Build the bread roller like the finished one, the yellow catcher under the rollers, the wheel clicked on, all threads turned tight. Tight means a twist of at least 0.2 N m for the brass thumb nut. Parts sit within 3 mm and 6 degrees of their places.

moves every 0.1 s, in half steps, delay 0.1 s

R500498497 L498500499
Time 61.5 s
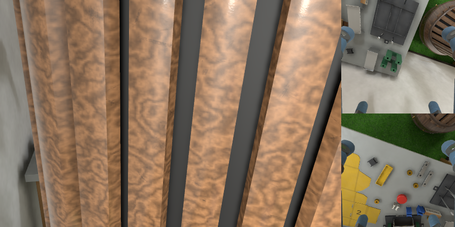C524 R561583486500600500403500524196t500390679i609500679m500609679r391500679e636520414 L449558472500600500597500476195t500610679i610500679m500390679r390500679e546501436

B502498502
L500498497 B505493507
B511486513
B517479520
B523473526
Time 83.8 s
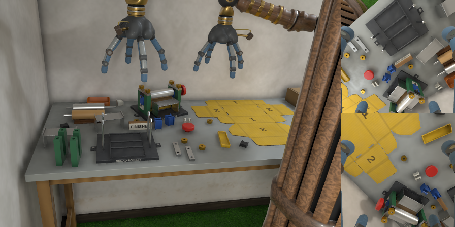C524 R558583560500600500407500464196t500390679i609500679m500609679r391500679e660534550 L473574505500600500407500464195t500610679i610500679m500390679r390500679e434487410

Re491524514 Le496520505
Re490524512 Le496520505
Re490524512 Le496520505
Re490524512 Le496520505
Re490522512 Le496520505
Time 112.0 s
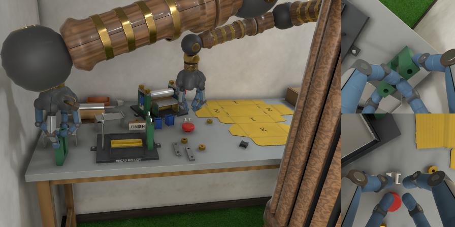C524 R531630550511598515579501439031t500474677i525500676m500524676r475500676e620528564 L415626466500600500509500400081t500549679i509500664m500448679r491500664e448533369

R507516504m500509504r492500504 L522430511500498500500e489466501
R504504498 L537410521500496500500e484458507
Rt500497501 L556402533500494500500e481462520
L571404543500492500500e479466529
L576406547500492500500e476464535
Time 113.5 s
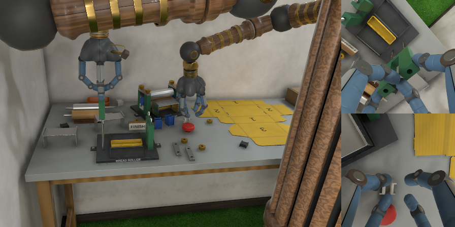C524 R532634551512598516580500440040t500470679i529500679m500530678r471500678e619529564 L447590486500600500520500402081t500548679i509500664m500448679r491500664e439520382

hold
L503500497
L502502494
L502502494
L503500497
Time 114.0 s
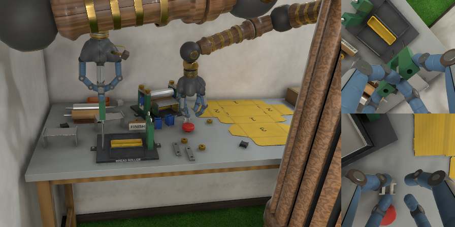C524 R532634551512598516580500440040t500470679i529500679m500530678r471500678e619529564 L446591485500600500520500402081t500548679i509500664m500448679r491500664e440520381

L503500500
L503500500
L503502500
R503498500 L503502497
L503504497
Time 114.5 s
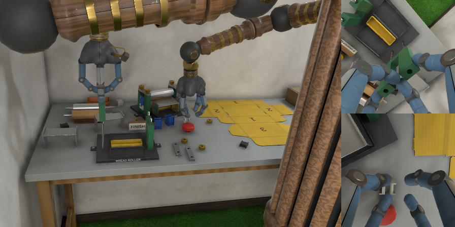C524 R532634551512598516580500440040t500470679i529500679m500530678r471500678e619529564 L446593486500600500520500402081t500548679i509500664m500448679r491500664e440521381

L504506498
L503504500
hold
hold
hold
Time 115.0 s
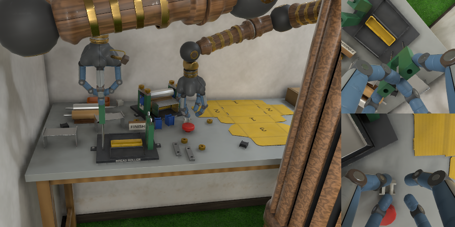C524 R532634551512598516580500440040t500470679i529500679m500530678r471500678e619529564 L446594485500600500520500402081t500548679i509500664m500448679r491500664e440522381

L504514498
L503534497
L501550498
L501560498e505530509
L504566498e505530509
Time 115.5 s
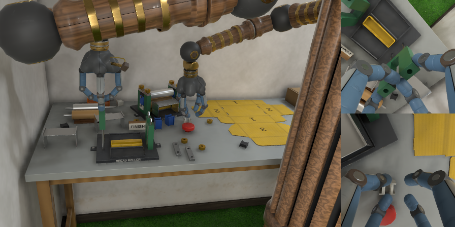C524 R532634551512598516580500440040t500470679i529500679m500530678r471500678e619529564 L446603485500600500520500402081t500548679i509500664m500448679r491500664e441528381

L504566498e508536509
L503560500e508534506
L503550500e506528508
L503536497500498503500
L504520498
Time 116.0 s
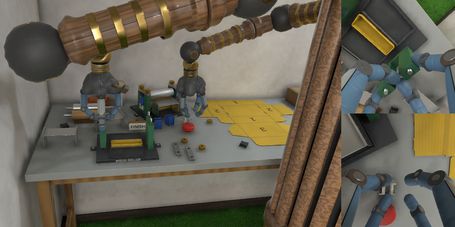C524 R532634551512598516580500440040t500470679i529500679m500530678r471500678e619529564 L446621485500600500520500402081t500548679i509500664m500448679r491500664e444536382

L504506498
hold
hold
R501504498 L501498498t500474491i499500499m500537486r501500499
R500512500500500503500 Lt500491498m500513497
